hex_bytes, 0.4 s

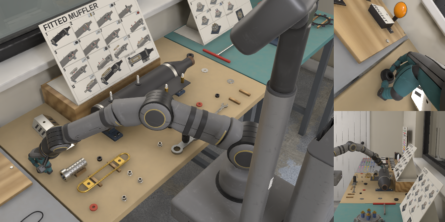R -408 1010 866, 0 100 -1, -84 1 54, 14, tips 15 20 90, 14 56 91, 5 37 56. Base. Camera 1828, 0 66 75, 100 0 0

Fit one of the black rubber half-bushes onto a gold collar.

7937D4720800800800FEF8008008008008008008008007ED800800800
